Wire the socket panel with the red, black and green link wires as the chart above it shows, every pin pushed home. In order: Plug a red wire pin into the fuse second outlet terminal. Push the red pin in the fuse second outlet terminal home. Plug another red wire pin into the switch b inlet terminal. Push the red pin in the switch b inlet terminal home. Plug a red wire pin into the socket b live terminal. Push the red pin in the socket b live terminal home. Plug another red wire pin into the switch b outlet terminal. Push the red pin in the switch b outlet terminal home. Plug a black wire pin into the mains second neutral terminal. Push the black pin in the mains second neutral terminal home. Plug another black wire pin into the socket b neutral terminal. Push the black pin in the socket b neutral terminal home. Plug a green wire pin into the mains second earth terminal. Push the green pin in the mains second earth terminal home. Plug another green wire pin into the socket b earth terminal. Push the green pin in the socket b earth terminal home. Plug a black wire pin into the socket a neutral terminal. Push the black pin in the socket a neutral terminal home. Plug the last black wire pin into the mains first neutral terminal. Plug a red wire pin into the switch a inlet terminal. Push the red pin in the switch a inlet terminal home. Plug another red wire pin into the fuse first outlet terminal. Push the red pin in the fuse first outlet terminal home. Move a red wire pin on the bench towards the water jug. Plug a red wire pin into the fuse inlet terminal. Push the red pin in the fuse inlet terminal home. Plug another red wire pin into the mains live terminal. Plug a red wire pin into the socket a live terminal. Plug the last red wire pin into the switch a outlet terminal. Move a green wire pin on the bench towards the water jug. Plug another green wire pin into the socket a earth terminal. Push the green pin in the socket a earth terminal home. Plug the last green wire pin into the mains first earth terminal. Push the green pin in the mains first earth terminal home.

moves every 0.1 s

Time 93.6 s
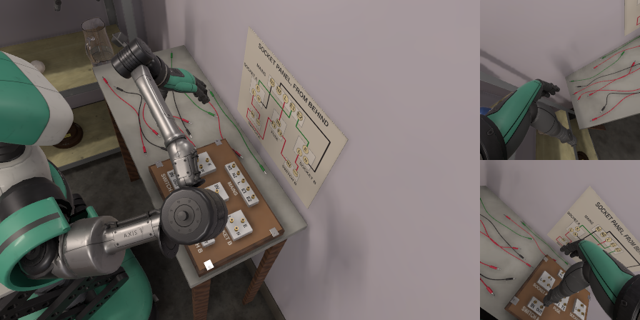C554 R474661403500600499578500563096t515488623i521606624m504606625r487607622l472604602e492634314 L392647485501600500422501437096t515512623i521394624m504394625r487393622l472396602e313654450

hold
Lm500502500
Li498500500m500519499r500511501l500502501
Li496500500m500544485r500542494l502524507
Li495500500m502555462r502563467l506554496
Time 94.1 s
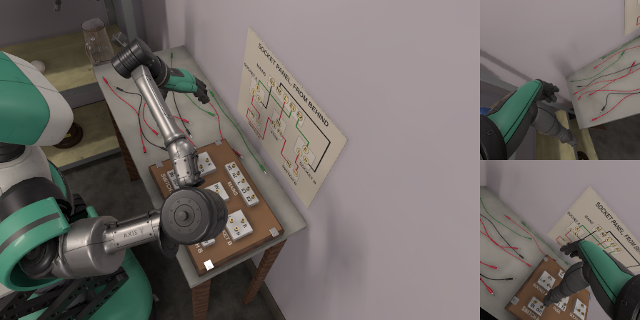C554 R474661403500600499578500563096t515488623i521606624m504606625r487607622l472604602e492634314 L392647485501600500422501437092t515512623i519394624m504416623r487410622l472402605e313654450

Lm502541456r503551448l507561468
Li498500500m502518469l505539455
Ll501511465
Lm500501494l500499484
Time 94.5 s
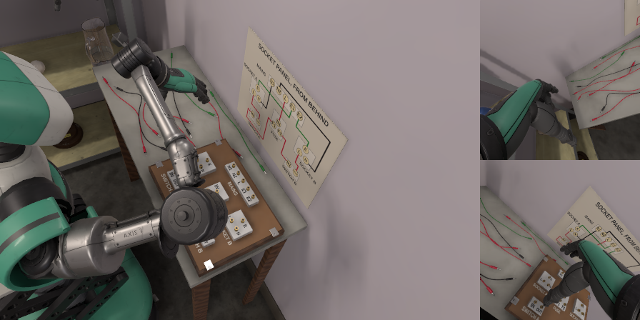C554 R474661403500600499578500563096t515488623i521606624m504606625r487607622l472604602e492634314 L392647485501600500422501437071t515512623i516395624m506457578r490461571l478462564e313654450

Lm500500495r500499495l500499494
Rm500498500 Ll501500497
Ri498500500m500481499r500489501l500498501
Ri496500500m500456485r500458494l502476507
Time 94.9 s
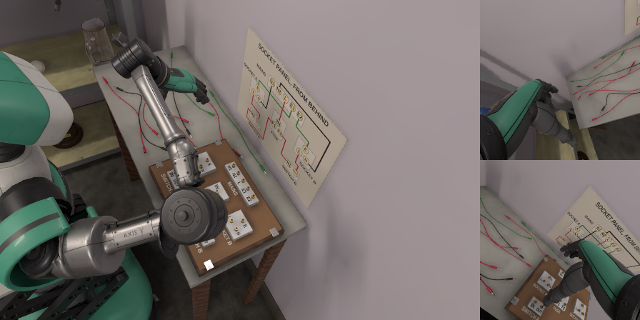C554 R474661403500600499578500563096t515488623i520606624m504594625r487599622l472602603e492634314 L392647485501600500422501437072t515512623i515394624m506457574r490460567l479461560e313654450

Ri495500500m502445462r502437467l506446496
Rm502459456r503449447l507439468
Ri498500500m502482469r502477457l505461455
Rl501489465
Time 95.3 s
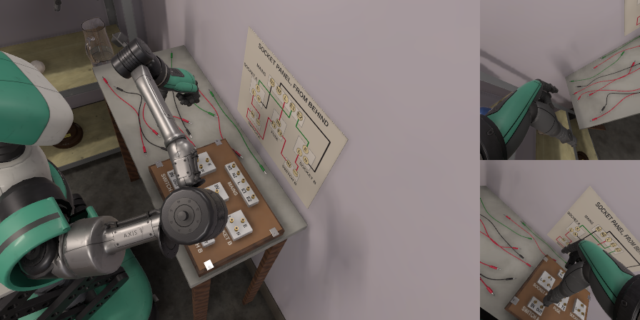C554 R474661403500600499578500563071t515488623i516605624m506544580r490540572l479537570e492634314 L392647485501600500422501437072t515512623i515394624m506457574r490460566l479461560e313654450

Rm500499494r500500496l500500486
Ri500499500m500500495r500501495l500501494
R500498500t500506501i500494501l501501496 L500498500t500494501i500505501
R500496500t500511501i500489501 L500496500t500489501i500511501
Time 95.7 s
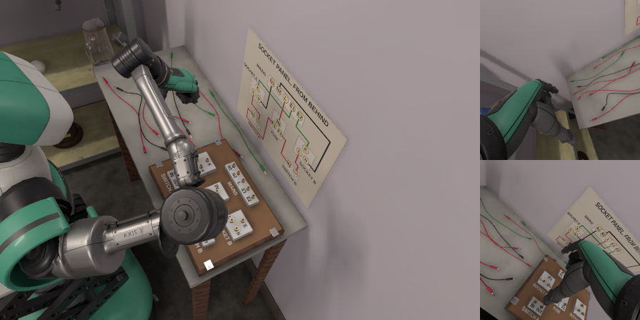C554 R474661403500600499578500563069t515489623i516603624m506543574r490540567l478539561e492634314 L393647485500600500422501437070t515511623i515396624m506457574r490460566l479461560e313654450

R500495500t500512501i500486498r500500499 L500495500t500488501i500512501
Rt500511499i499486492 Lt500489499i500513495
Rt500511494i500486485 Lt500489493i500513487
Rt500513485i501489485 Lt500488485i500513483
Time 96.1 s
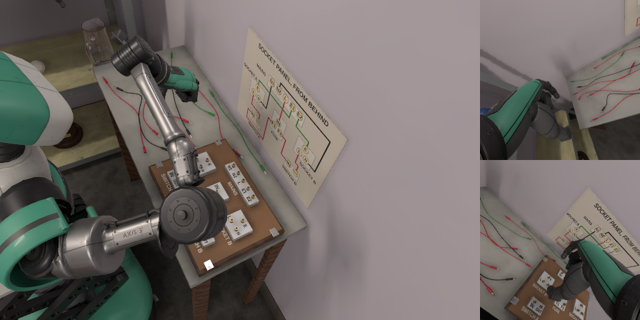C554 R474660404500600499578500563039t515507621i515580614m506543574r490540566l479539560e492634314 L393645485500600500422501437040t515493621i516418616m506457574r490460566l479461560e312652449

Rt500511484i501490491 Lt501489484i501510488
Rt500508488i501490497 Lt501491489i501510495
R499500499t501510495i501489500 Lt501489495i501510499 B498499498
Rt501510498i501489500 Lt501490498i502512500 B491493490
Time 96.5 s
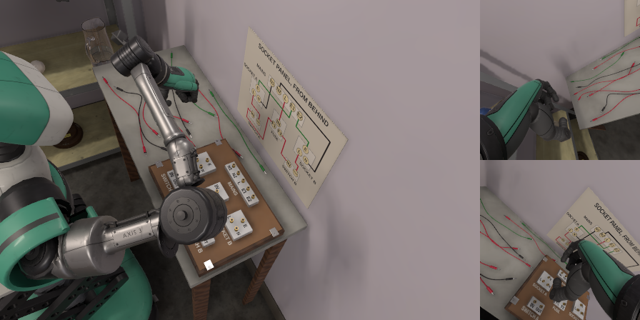C554 R474660403500600499578501563020t516520607i517568608m506543574r490540566l479539560e492634313 L393646485501600500422501438021t517479607i517431608m506457574r490460566l479461560e313652449

Rt502511500i501495500 Lt501489499i501505500 B480484478
Ri500496500 Li501505500 B470476467
Rt501505500 L499495491t500495500i500503500 B464472460
Rt499499499i500498499 Lt500499500i500502499 B464471459
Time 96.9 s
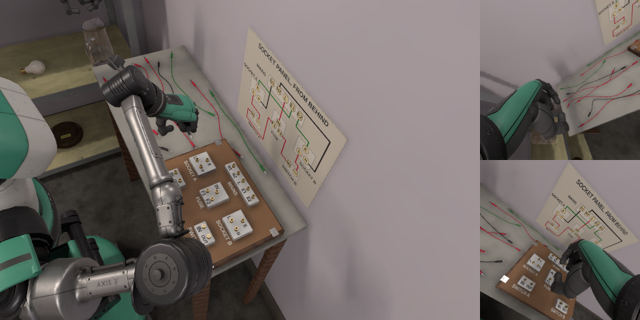C554 R476660376500600500584500555008t518530607i518563608m506543574r490540566l479539560e486634290 L404645466501600501416501446008t517470606i518437608m506457574r490460566l479461560e319652441

Rt499501498i501493497m500500499r500500498l500500499 Lt500500498i501507497m500500499r500500498l500499498 B468475464
Rt500501500i500499500m500500501r500499500l500499500 Lt500501500i500501500m500500501r500500499l500499500 B477482475
Rt501503500m500500501r500500501 Lt500499500i500501500m500500501 B489491487
Rt501505499i501497499m500500499r500500499l500500499 Lt501493498i501504498m500500498r500500499l500500499
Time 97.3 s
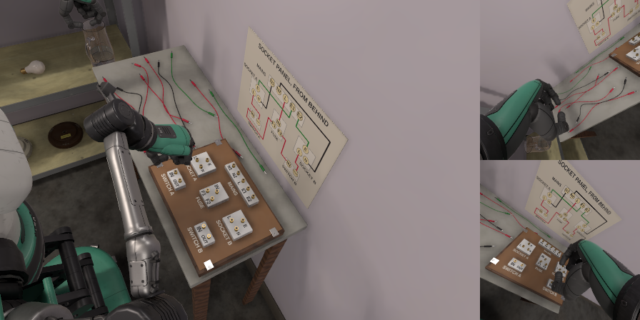C554 R476659359500600500587500549006t518531606i518561608m506543574r490540566l479539559e479634269 L409645453501600501413501451006t517470606i518439607m506457574r490460565l479460560e324652432

Rt500502500i500501500m500501500r500501500l500501500 Lt500498500i500499500m500499500r500500501l500501500
hold
Rt500499501m500500501r500500501 Li499497502m500500502l500500501
hold
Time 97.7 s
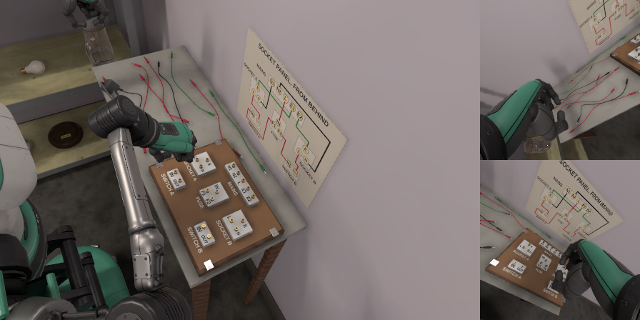C554 R476660361500600499587500549005t518533606i518562608m506544574r490540566l478540559e479634269 L409645454501600500413501451005t518468606i518438608m506456574r490460566l479461560e325652432

hold
hold
hold
hold
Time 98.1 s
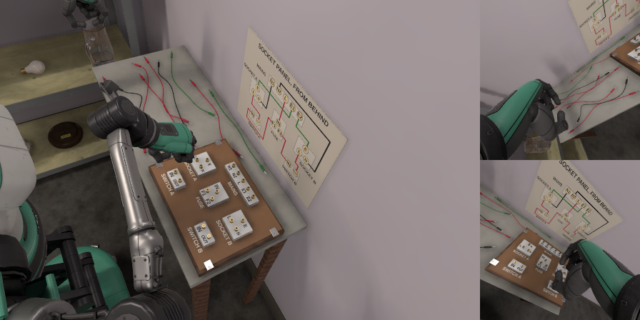C554 R476660361500600499587500549005t518532606i518562608m506543574r490540566l478540559e479634269 L409646454501600500413501451005t517468606i518438608m506457575r490460566l479461560e325652432

hold
hold
R498501501501500502500
R495503504503500505500
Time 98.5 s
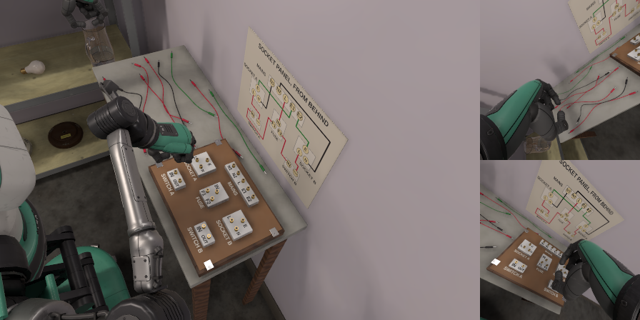C554 R476660361499600500587501549005t518532606i518562608m506543574r490540566l478540559e479634269 L409645454501600500413501451005t517468606i518438608m506457575r490460566l479461560e325652432

R491505506505500510500
R486506508508501515500e503507495
R482507511510501519500e504510494
R477505513512502524500e504511493
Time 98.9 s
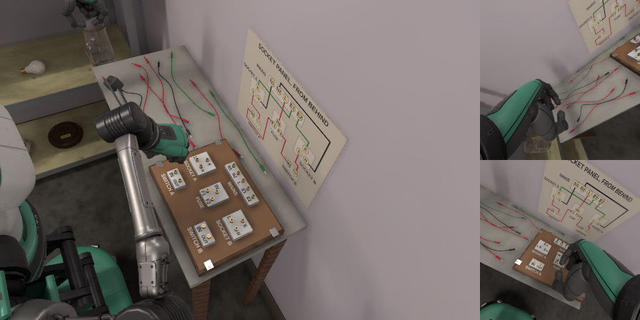C554 R470662364479597510586513549005t518532606i518562608m506543574r490540566l478540559e481637268 L409645454501600500413501451005t517468606i518438608m506457575r490460566l479461560e325652432

R473503515514504530500e506517493
R471496516516506535500e506519492
R470489516516508540500e506520491
R471480515517510546500e505522490
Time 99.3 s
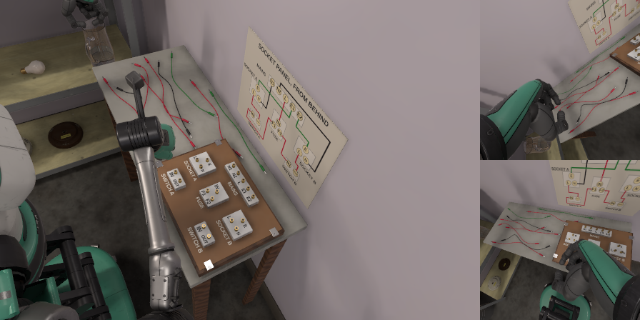C554 R454659372433566534573549548005t518532606i518562608m506543574r490540566l478540559e483644265 L409646454501600500413501451005t517468606i518438608m506457575r490460566l479461560e325652432

R477470514516513552500e504523486
R486459512515515557500e503524485
R499450510514517561500e502526485
R515447506512518566500e501528483
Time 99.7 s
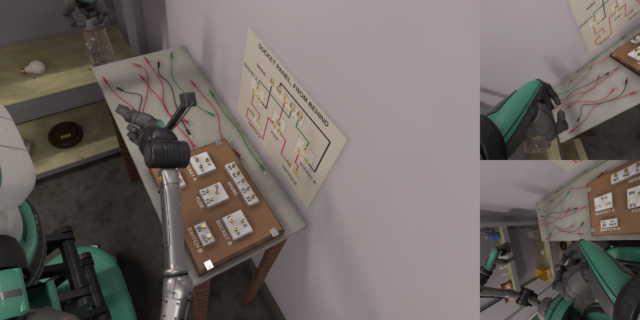C554 R449639378419492558527583549005t518532606i518562608m506543574r490540566l478540559e484654260 L409645454501600500413501451005t517468606i518438608m506457575r490460566l479461560e325652432

R535445501510519571500
R556450496508519575500
R574461490507519578500
R590476483507518580500
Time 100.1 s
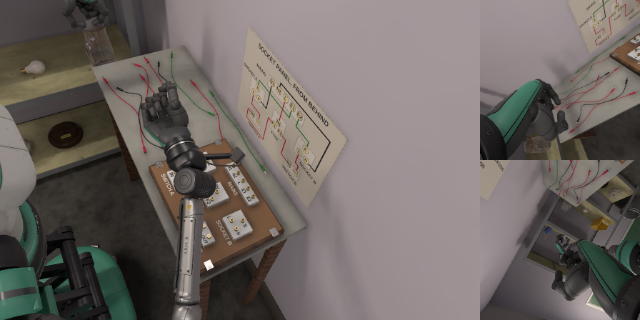C554 R477618377487430570453567558005t518532606i518562608m506543574r490540566l478540559e484665253 L409646454501600500413501451005t517468606i518438608m506457575r490460566l479461560e325652432

R601496476507517581500
R605514469508517581500
R603528463509519578500
R594534459510521571500e491507482
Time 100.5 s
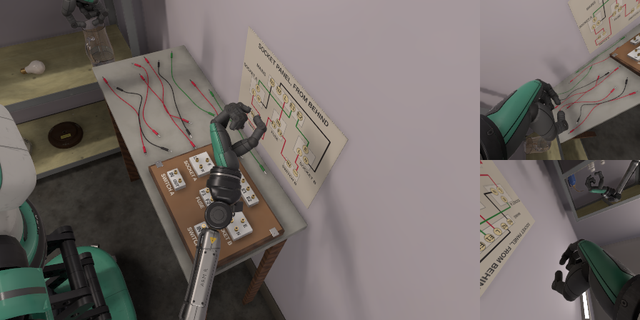C554 R523626365573462556436490576005t518532606i518562608m506543574r490540566l478540559e480673244 L409646454501600500413501451005t517468606i518438608m506457575r490460566l479461560e325652432

R578518457509523556500e496498491
R560499457507524542500
R545491457504524534500
R532493457502521532500
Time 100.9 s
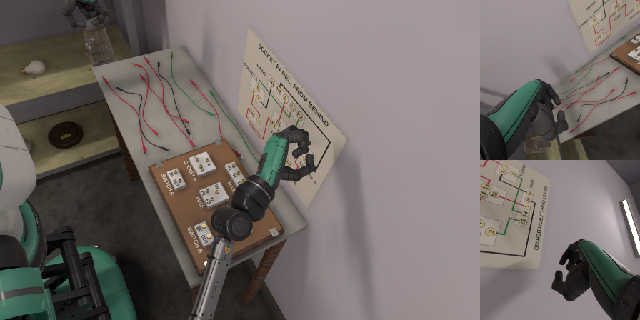C554 R549629347596512526481457588005t518532606i518562608m506543574r490540566l478540559e480669242 L409646454501600500413501451005t517468606i518438608m506457575r490460566l479461560e325652432

R520498459500517532500
R509503462499514531500
R502518468500510533500
R500538473502507536500
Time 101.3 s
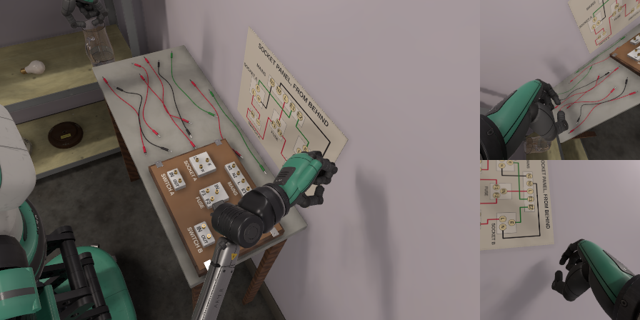C554 R552636331583555510518458589005t518532606i518562608m506543574r490540566l478540559e479663241 L409645454501600500413501451005t517468606i518438608m506457575r490460566l479461560e325652432

R497550476503505537500
R493550478503503534500
R488542481503503531500e494501490
R486534483503503528500e494499490
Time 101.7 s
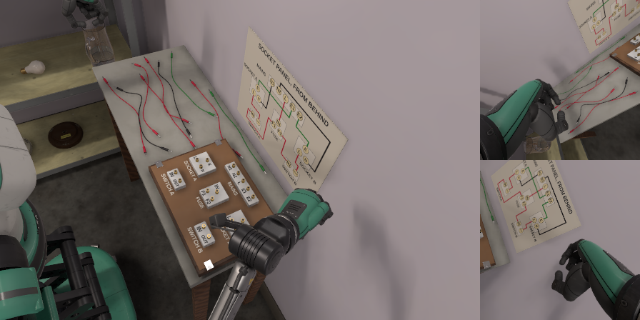C554 R547657323548587509540469586005t518532606i518562608m506543574r490540566l478540559e477664237 L409645454501600500413501451005t517468606i518438608m506457575r490460566l479461560e325652432

R485526486503502524500
R486522488502501520500
R488515491502501517500
R490511493501501513500
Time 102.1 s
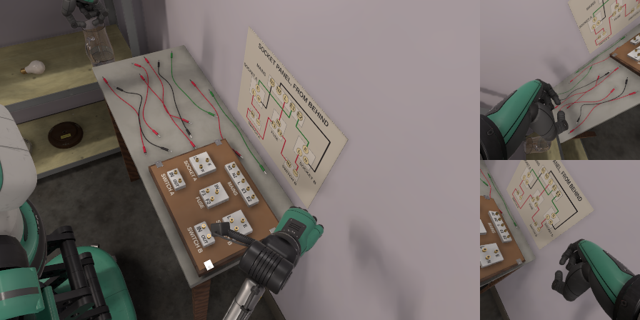C554 R541666318522597510549480585005t518532606i518562608m506543574r490540566l478540559e475665234 L409645454501600500413501451005t517468606i518438608m506457575r490460566l479461560e325652432

R492507495501500509500
R495504497500500505500
hold
hold
hold
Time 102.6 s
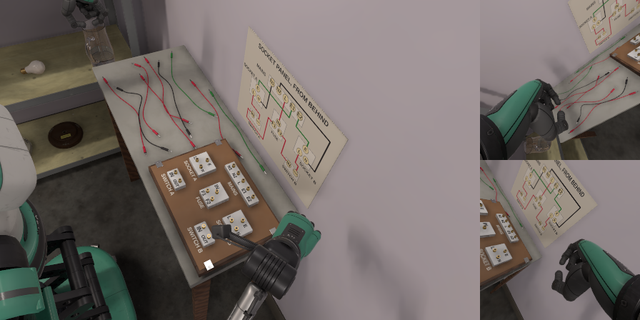C554 R539667317516598510550483585005t518532606i518562608m506543574r490540566l478540559e475665233 L409646454501600500413501451005t517468606i518438608m506457575r490460566l479461560e325652432

R500500500 L500500500
L501501501499500500500
L502504502498499499500
L503508503497498498500
L506511504495497497500e502510503
